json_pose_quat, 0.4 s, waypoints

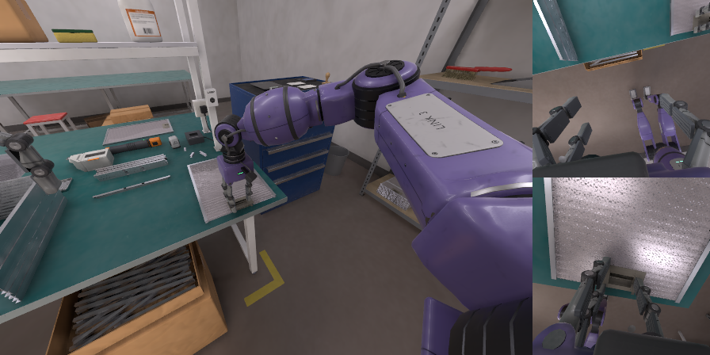R 652 -180 29, 1 0 -100, -2 -100 0, 52. L 520 191 302, 0 0 -100, 0 -100 0, 128. Camera 218 -42 464, 69 -39 -61, -49 -87 0
{"right": {"position": [0.652, -0.180, 0.029], "rotation": [0.001, 1.000, -0.012, 0.003], "gripper": 0.052}, "left": {"position": [0.520, 0.191, 0.302], "rotation": [0.000, 1.000, 0.000, 0.001], "gripper": 0.128}}

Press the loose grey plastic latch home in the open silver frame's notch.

{"right": {"position": [0.643, -0.187, 0.067], "rotation": [0.000, 1.000, -0.013, 0.001], "gripper": 0.092}, "left": {"position": [0.521, 0.190, 0.301]}}
